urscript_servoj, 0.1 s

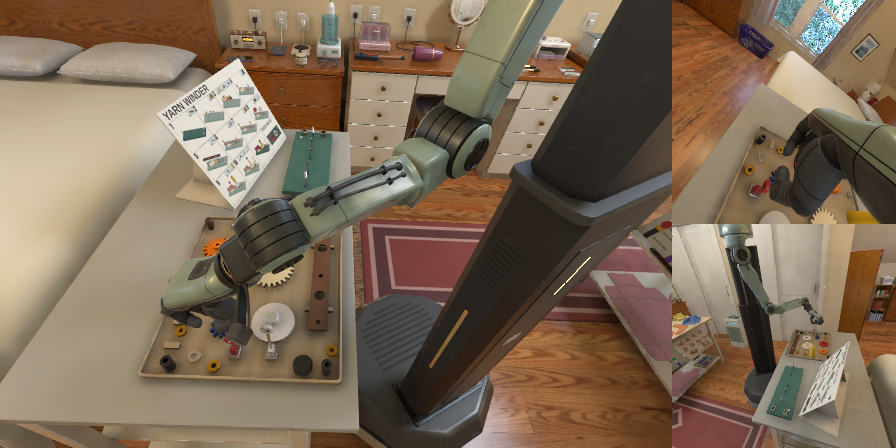R joints -103 14 81 -29 -72 53, 30 574 126, 1 -1 -100, 60 80 0, 9, tips 22 36 129, 24 76 131, 8 52 89, -14 49 80. Torso joints 784. Base. Camera -282 526 630, 62 -35 -70, -45 -89 5
servoj([-1.8019, 0.2457, 1.4146, -0.5108, -1.2618, 0.9266])
rq_move(235)
set_thumb([0.022, 0.036, 0.129])
set_index([0.024, 0.076, 0.131])
set_middle([0.008, 0.052, 0.089])
set_ring([-0.014, 0.049, 0.080])
set_torso([0.784])
set_base([0.000, 0.000, 0.0000])

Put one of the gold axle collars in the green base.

servoj([-1.7906, 0.2813, 1.3532, -0.4856, -1.1938, 0.8820])
set_index([0.024, 0.077, 0.131])
set_middle([0.008, 0.052, 0.090])
set_ring([-0.014, 0.049, 0.079])
set_base([0.000, 0.000, -0.0002])
